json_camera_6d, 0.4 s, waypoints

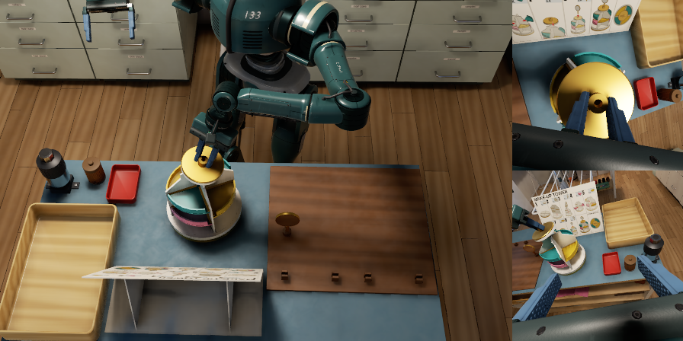R -407 -376 1630, 7 100 -1, -100 7 1, 110. L -138 -29 1547, -32 72 61, -87 -48 11, 25. Base. Camera 1527, -2 -57 -82
{"right": {"position": [-0.407, -0.376, 1.630], "rotation": [-0.007, -0.010, -1.000, -0.998, 0.066, 0.006], "gripper": 0.110}, "left": {"position": [-0.138, -0.029, 1.547], "rotation": [-0.368, 0.496, -0.787, -0.871, -0.479, 0.106], "gripper": 0.025}, "base": [0.000, 0.000, 0.000]}

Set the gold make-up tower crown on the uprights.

{"right": {"position": [-0.407, -0.376, 1.630], "rotation": [-0.007, -0.010, -1.000, -0.998, 0.066, 0.006], "gripper": 0.110}, "left": {"position": [-0.158, -0.029, 1.557], "rotation": [-0.395, 0.484, -0.780, -0.907, -0.338, 0.250], "gripper": 0.001}, "base": [0.000, 0.000, 0.000]}
